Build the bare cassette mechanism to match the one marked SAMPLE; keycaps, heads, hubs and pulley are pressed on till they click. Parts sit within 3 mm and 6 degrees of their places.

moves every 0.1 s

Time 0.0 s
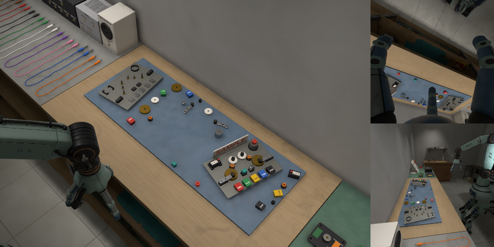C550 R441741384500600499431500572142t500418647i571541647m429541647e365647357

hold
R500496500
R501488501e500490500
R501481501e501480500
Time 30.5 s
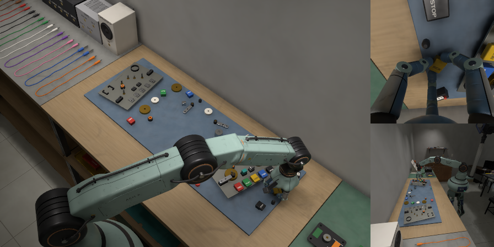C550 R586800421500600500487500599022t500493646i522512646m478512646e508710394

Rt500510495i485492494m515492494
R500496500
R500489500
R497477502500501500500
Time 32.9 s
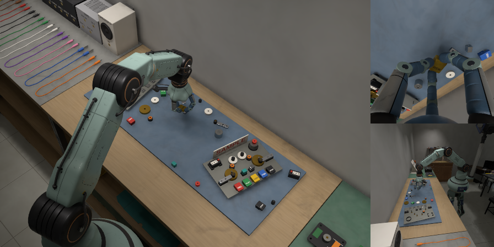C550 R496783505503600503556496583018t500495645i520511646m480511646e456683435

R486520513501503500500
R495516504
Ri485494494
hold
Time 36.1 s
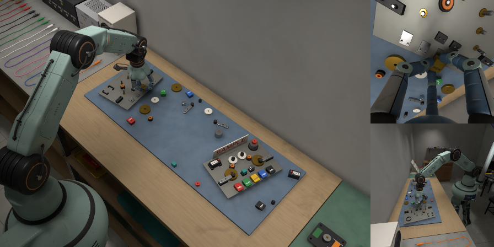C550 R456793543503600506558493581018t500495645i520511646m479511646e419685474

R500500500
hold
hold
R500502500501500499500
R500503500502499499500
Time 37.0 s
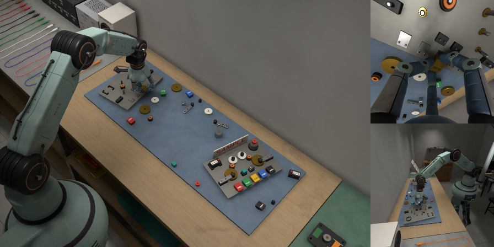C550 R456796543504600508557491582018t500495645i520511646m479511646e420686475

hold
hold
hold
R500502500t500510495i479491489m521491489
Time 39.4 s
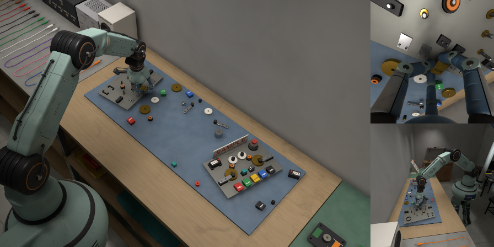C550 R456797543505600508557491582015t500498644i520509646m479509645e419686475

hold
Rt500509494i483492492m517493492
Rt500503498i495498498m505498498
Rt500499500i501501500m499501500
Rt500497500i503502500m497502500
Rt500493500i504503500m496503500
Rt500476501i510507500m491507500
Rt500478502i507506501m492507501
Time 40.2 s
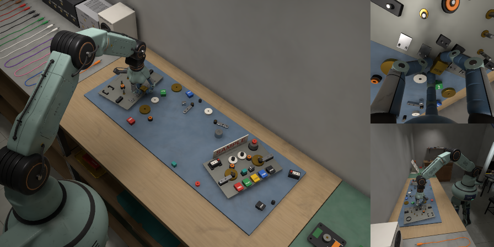C550 R456797543505600508557491582028t500490644i525512646m475512646e419686475

Rt500482503i502503501m497504501
R499500499t500484505i496499501m503500501
R500494499t500483505i495498500m506497500
R502485497t500482505
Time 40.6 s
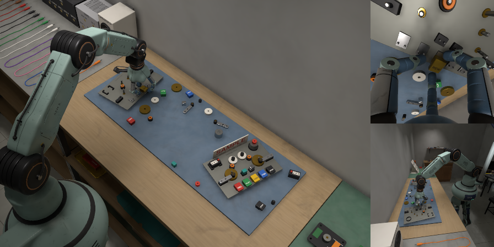C550 R456796544505600508557491582042t500474646i526515647m473515647e419686475

R511475492500501500500t500494502
R523472484499503501500t500503500
R540482473499505501500t500506499m501500500
R553494465499507501500t500505499
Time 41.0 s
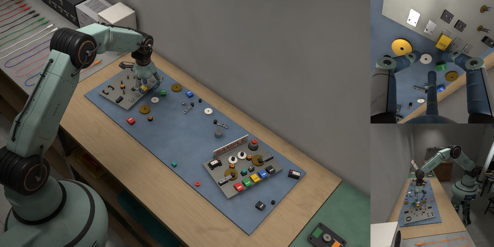C550 R466786537504600508560491579041t500470647i524514647m476514646e423680469

R558500461498508502500
R557501461498509502500
R558500461498510501500
R557500461498511501500
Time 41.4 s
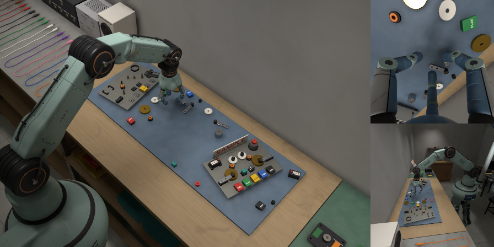C550 R491786520502600505571495571040t500472647i524514647m476514646e437682462

R556500461498511501500
R557501461498510501500
R557501461498509501500
R556501461498509500500
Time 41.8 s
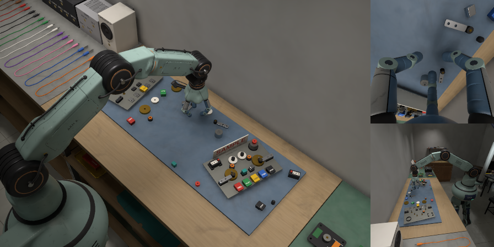C550 R516786503500600502581499559040t500472647i524514647m476514646e452691454

R551500465499507500500
R544501469499505500500
R532504478499504500500
R518506488
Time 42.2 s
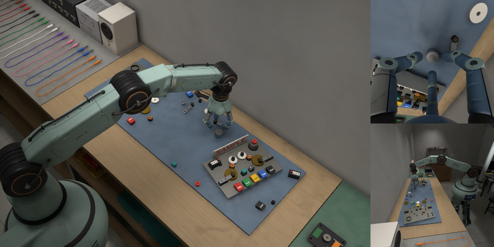C550 R534786490499600501585500552040t500472647i524514647m476514646e463703447

R507504496
R502501499
hold
hold
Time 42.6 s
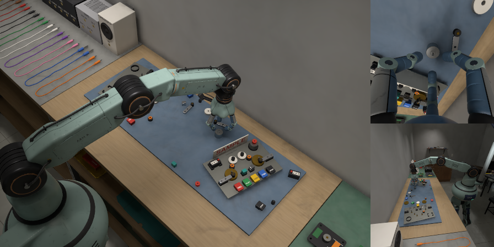C550 R537787488500600500586500551040t500472647i524514647m476514646e464706446

R500509501500501499500t500499500i501501500m499501500
R499518502500502499500
R499522501500502500500
R500521501
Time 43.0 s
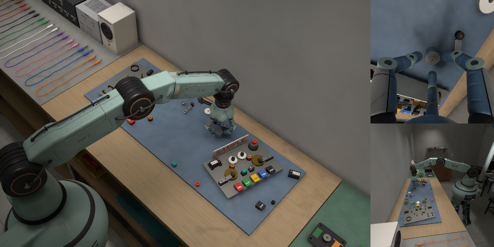C550 R537795489500600500587500549042t500471647i525515647m475515646e464708447

R500516500
R500509500
R500505500
hold
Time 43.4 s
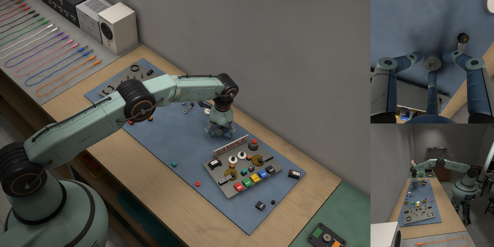C550 R537799489500600500587500549042t500471647i525515647m475515646e465711447

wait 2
Rt500505500i495497500m504497500
hold
Rt500505500
Rt500505500i495497500m504498500
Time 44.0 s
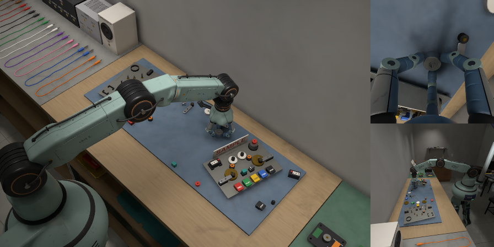C550 R537799489500600500587500549033t500476647i521512647m479512647e465711447

Rt500505500i495497500m504498500
Rt500500499m504498500
Rt500503499i497498499m503498499
Rt500508497i491494495m509495496
Rt500514495i485491492m514492493
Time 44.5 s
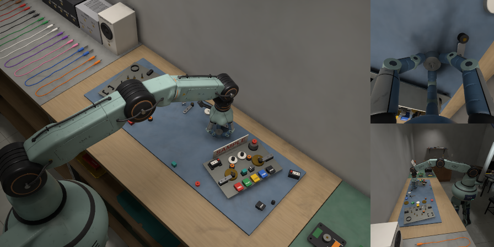C550 R537799489500600500587500549027t500478647i519511647m481511647e465711447

Rt500515494i483490490m516491491
R500496500t500514494
R500489500t500509496i489493494m511493494
R493484507500498500500m511494495
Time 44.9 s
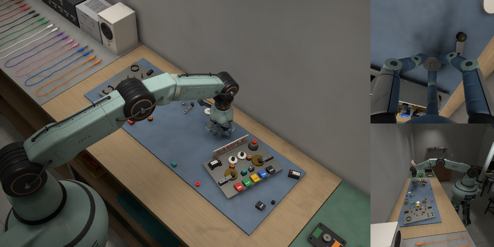C550 R537796489500600500587500550027t500479647i518511646m481511646e465710447

R482481520500495500500
R471482533500491500500t500511496i487492494m513493494
R461487543500488500500t500512495i485491493m514491493
R457491548499485500500t500513494i484490491m516490491
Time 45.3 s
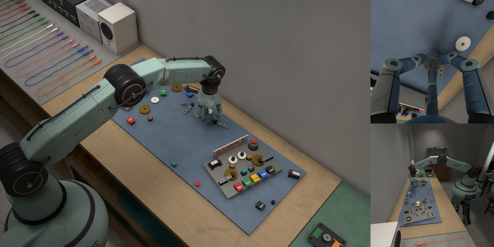C550 R523789504500600500579500562026t500479647i518511646m481511646e457702453

R456492549499483500500m516490492
R455492550500483500500
R455493550501483501500
R458493546501485501500
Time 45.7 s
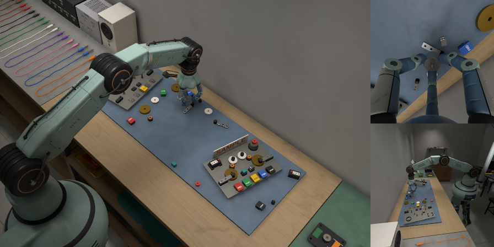C550 R504786525500600500560500580026t500479646i518511646m481511646e447700464

R462493542500488500500
R469494535500491500500
R478496524500495501500
R487498513500497501500
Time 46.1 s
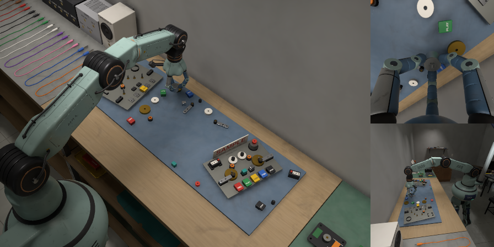C550 R492784539500600500551500586026t500479646i518511646m481511646e440703471

R496499505
R500500501501500500500
R500500500
hold
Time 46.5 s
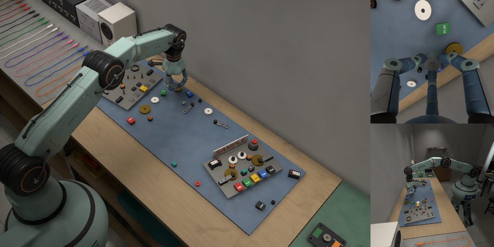C550 R491784539500600500550500586026t500479646i518511646m481511646e439703472

hold
B503500500
B512500500
B524500500
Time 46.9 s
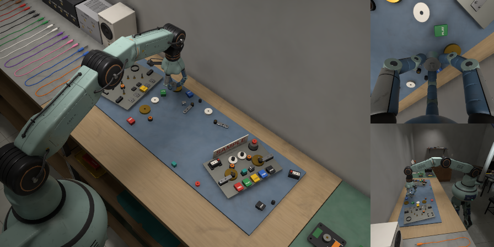C550 R489784541500600501550499586026t500479646i518511646m481511646e438703473

B537500500
B548501500
B556501500
B561501500
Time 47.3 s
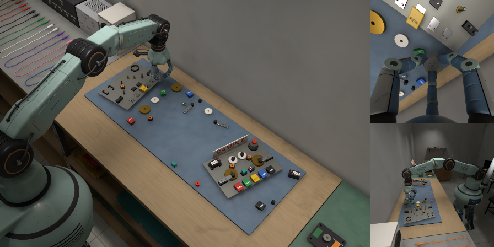C550 R473784557500600501550500586026t500479646i518511646m481511646e424703487

B562501500
B561501500
B560500500
B554500500
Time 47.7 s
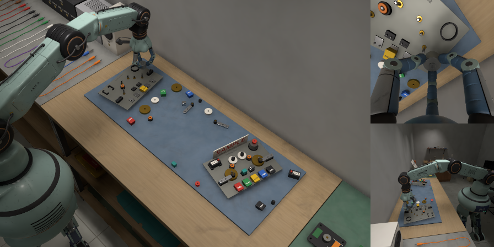C550 R454784575500600500550500586026t500479646i518511646m481511646e404703505

B545501500
B534501500
B521500500
B509500500
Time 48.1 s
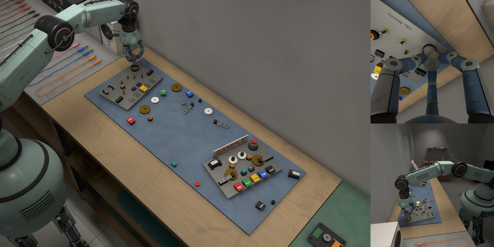C550 R444784585500600500550500586026t500479646i518511646m481511646e393703516

hold
hold
hold
hold
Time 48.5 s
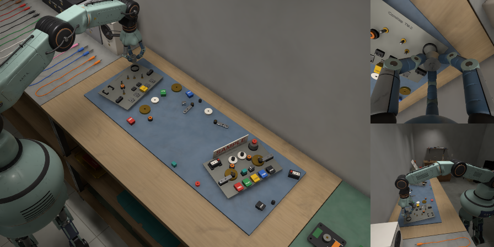C550 R445784584500600500550500586026t500479646i518511646m481511646e393703516

hold
hold
hold
R501509498499500501500
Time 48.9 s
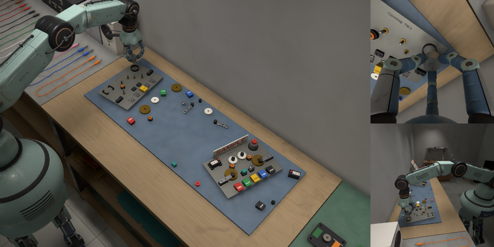C550 R445784584500600500550500586026t500479646i518511646m481511646e393703517

R503518496498500502500
R503519496
R502515497
R501508498
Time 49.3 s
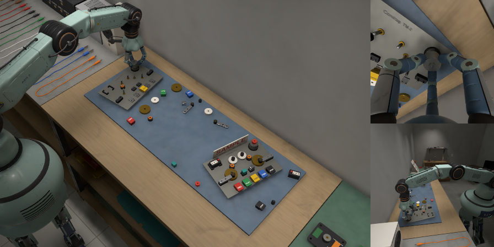C550 R446792583498600499550502586026t500479646i518511646m481511646e395708517

hold
hold
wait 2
R500501501
R500503501
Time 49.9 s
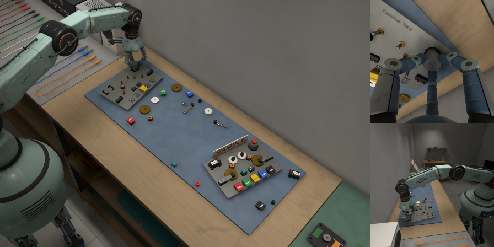C550 R446792583498600499550502586026t500479646i518511646m481511646e395709517

R500505500i485490492m516490491
R501505500
R500505500
R500504500
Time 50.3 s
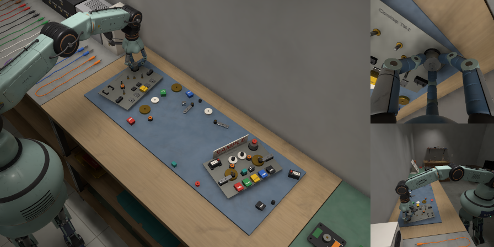C550 R446794583498600499550502586026t500479646i518510646m482510646e395710517

R500503500
R500502500
hold
hold
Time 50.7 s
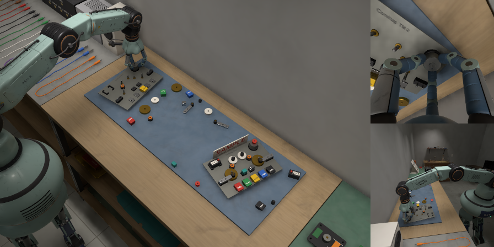C550 R446795583498600499550502586026t500479646i518510646m482510646e395711517

R500501500t500510496i488493495m512493494
Rt500503499i496498499m504497499
Rt500499500i501500500m499501500
Rt500497500i503501500m497502500
Rt500496500i503502500m497502500
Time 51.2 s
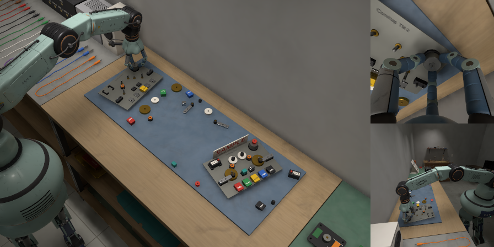C550 R446795583498600499550502586030t500477647i520511647m480512646e395711518

hold
hold
Ri501501500
R500498500
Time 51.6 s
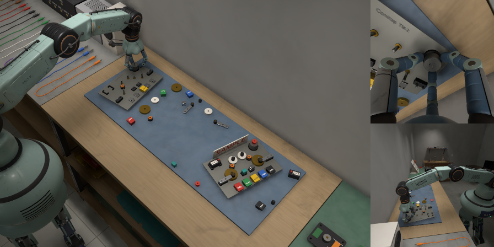C550 R446795583498600499550502586035t500474647i522513647m478513646e395711518

R500491500
R500482499m499500500
R502470492500502500500
R506464480500505500500
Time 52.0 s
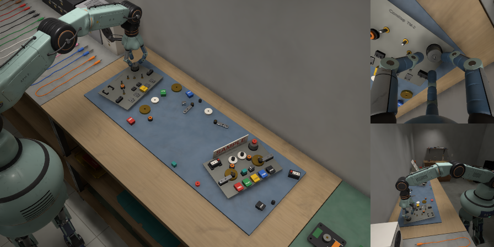C550 R446786580499600499552502585036t500474647i522513647m477513646e394705516

R513475460500509500500
R517491442500514500500
R520499433500518500500
R520500430499521499500
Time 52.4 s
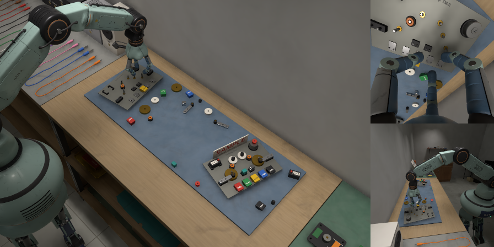C550 R454782555499600500570501571036t500474647i522513647m477513646e396685504

R519500432499522499500
R519500433500522500500
R520502432500521500500
R519507435499520500500
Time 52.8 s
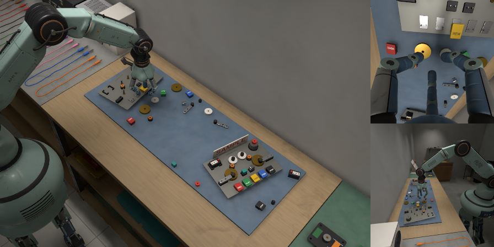C550 R462782526500600501589500546036t500474647i522513647m477513646e399674490

R517518443499518500500
R513528454499514500500
R508529473499509500500
R503525489499505499500
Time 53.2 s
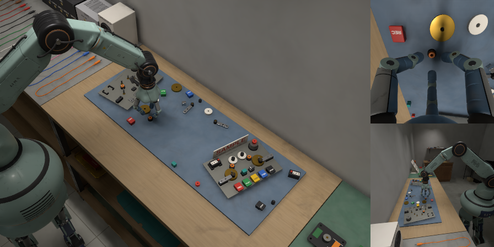C550 R467793509499600500596501528036t500474647i522513647m477513646e406675482

R500515498
R500504500
R500500500500500500500
hold
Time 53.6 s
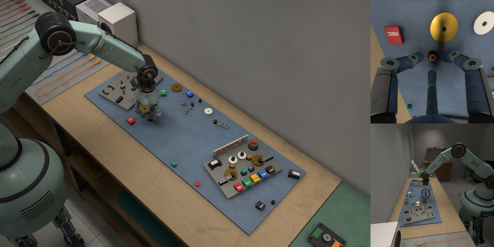C550 R467796509500600500596500527036t500474647i522513647m477513646e407677483

Rt500501500i499499500
R500501501t500505499i494496498m505498499
R500502501t500502500i498499500m503499500
R500503501t500505498i494496497m506497498
R500505500t500499500i501501500m500500501
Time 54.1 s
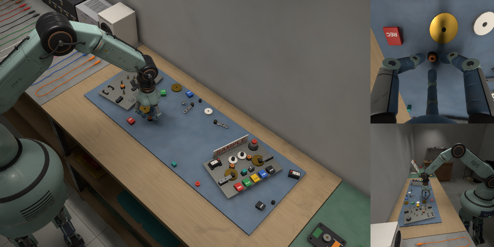C550 R467797509500600500596500527029t500477646i519511646m480511646e407678483

R500506500501499500500i501501501
R500505500t500498501m498501501
R500505500500500500500
R500505500
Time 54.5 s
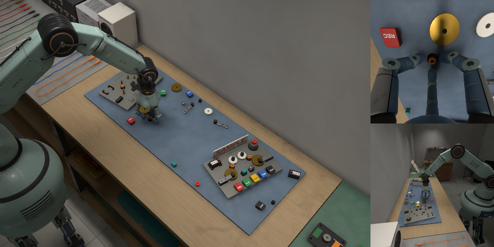C550 R467799509500600501596500528031t500477646i520512647m480512647e408679483

R500505500
R500505500
R500505500
R500505500
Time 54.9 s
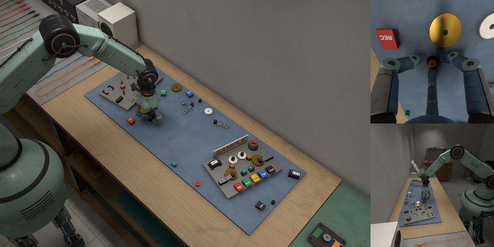C550 R467801509500600500596500528031t500476646i520512647m480512647e409680483

R500504500
R500503500
R500500500
hold
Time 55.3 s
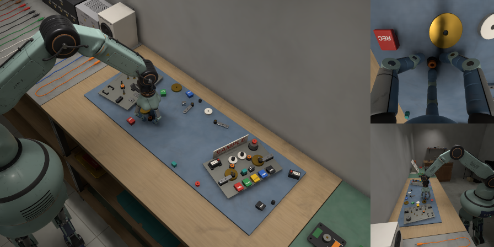C550 R467802509500600500596500528031t500477646i520512647m480512646e409681484

hold
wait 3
Rt500505500i495497500m504498500
hold
Rt500505500m504498500
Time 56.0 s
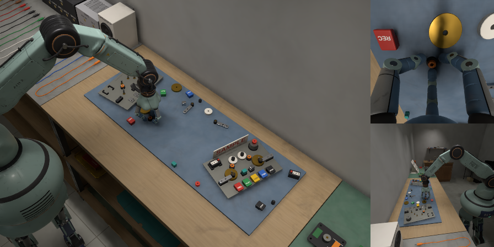C550 R467802509500600500596500528025t500480647i518511647m482510647e409681484

Rt500505500i494496499m504498500
Rt500505500i495497499m504498500
Rt500505500i495497500m504498500
Rt500502499i497498499m503498499
Rt500505497i493495496m507496496
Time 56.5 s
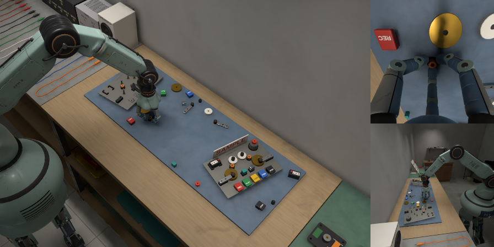C550 R467802509500600500596500528018t500484647i514509648m485509647e409681484

Rt500506496i491494494m509495495
hold
R500497500m507496496
R500490500i492496496
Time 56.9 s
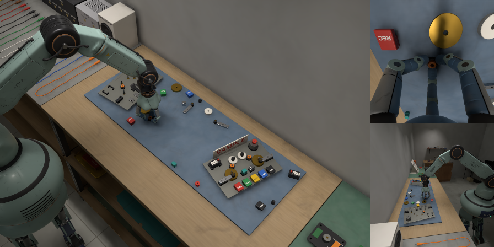C550 R467801509500600500596500528016t500484646i514508646m485508646e409680484

R498480505500495500500
R494468516500487500500
R489467531500478500500
R483478548500468500500
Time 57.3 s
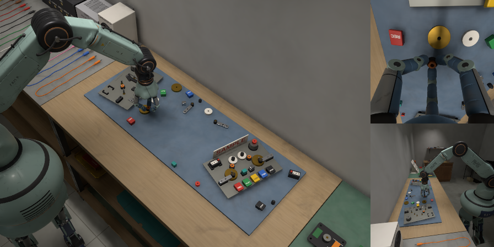C550 R465790516500600500589500545016t500484646i513508646m485508646e403675485

R478491560500461500500
R477497564500457500500
R477499565500456500500
R476501564500457500500
